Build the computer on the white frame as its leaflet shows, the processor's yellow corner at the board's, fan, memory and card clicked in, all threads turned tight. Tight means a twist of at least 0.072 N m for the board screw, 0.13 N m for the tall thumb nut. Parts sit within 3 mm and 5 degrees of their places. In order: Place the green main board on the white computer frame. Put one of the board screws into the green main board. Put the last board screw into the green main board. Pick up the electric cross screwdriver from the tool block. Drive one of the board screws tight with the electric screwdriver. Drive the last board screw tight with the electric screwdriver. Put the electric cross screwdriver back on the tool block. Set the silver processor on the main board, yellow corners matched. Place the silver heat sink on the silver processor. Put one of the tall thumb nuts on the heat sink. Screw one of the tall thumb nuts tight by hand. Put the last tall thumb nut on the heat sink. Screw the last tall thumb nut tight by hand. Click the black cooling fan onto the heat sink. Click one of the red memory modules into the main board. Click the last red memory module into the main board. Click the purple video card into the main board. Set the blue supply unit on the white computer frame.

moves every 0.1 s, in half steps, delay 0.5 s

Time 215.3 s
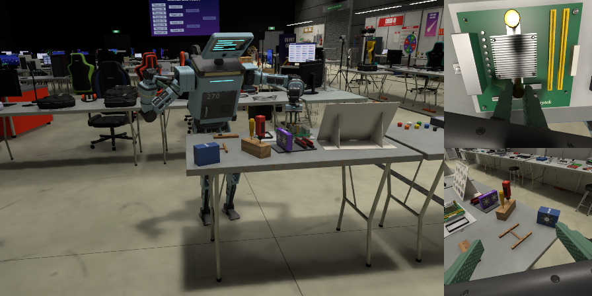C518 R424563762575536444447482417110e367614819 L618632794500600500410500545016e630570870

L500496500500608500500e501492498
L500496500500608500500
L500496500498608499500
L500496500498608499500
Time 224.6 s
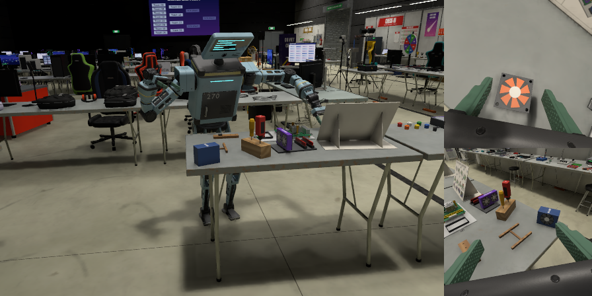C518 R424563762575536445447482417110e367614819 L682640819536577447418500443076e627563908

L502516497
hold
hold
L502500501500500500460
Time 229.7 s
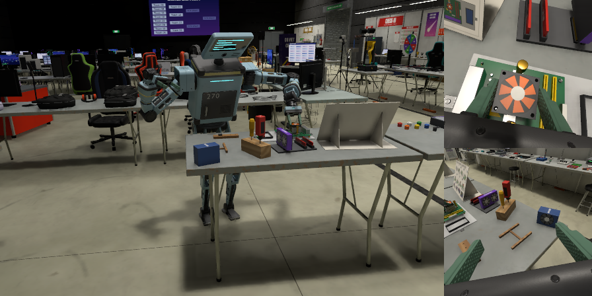C518 R424563762575536444447482417110e367614819 L620631781509575435401500487059e630569890

hold
hold
L500520500
L500512500
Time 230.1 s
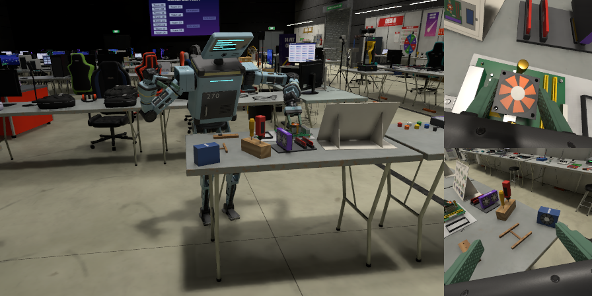C518 R424563762575536444447482417110e368614819 L620632781509575434401500487059e630569890

L498504499
L498498499
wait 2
L498498499502500501512
hold
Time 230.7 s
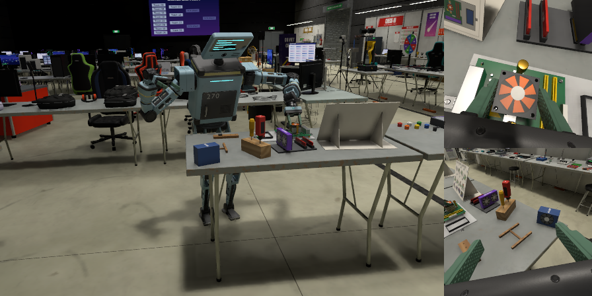C518 R424563762575536445447482417110e367614819 L620632781509575434401500487059e630569890

hold
hold
L502498501
L502488501
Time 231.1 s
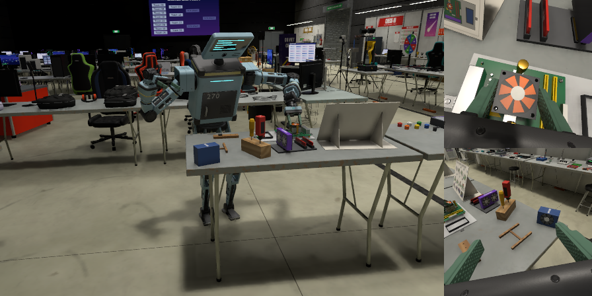C518 R424563762575536444447482417110e367614819 L620632781509576435401500487059e630569890

L499476502
L499466502
L501462498501500498500
L503462488
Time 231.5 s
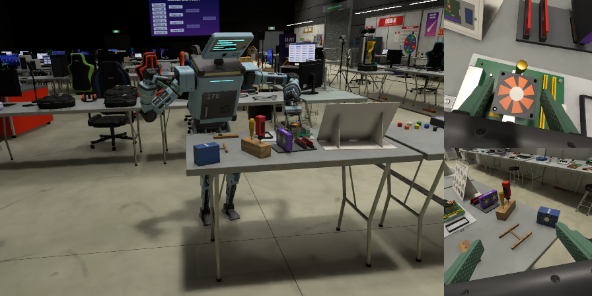C518 R424563762575536444447482417110e367614819 L620631781508576435401500487071e630569890

L504466472
L508472443498498499500e504498450
L510480418498496499500
L512488405497494501500
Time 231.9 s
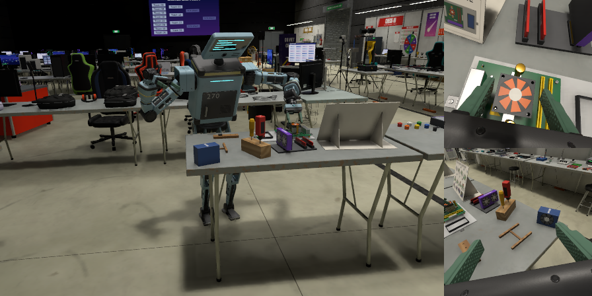C518 R424563762575536444447482417110e367614819 L620624781509576436401500487071e630568891

L514498402497494501500
L515506400498494499500
L513512399497494498500
L512522401496494500500e473516409
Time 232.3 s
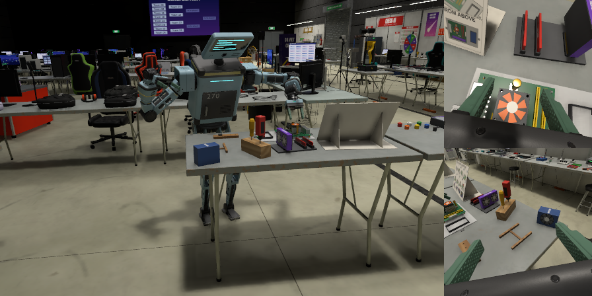C518 R424563762575536444447482417110e367614819 L621618769510576435401501485071e631568880

L513532406496494500500e468516413
L512538419497494498500
L510546437
L508546455498498499500
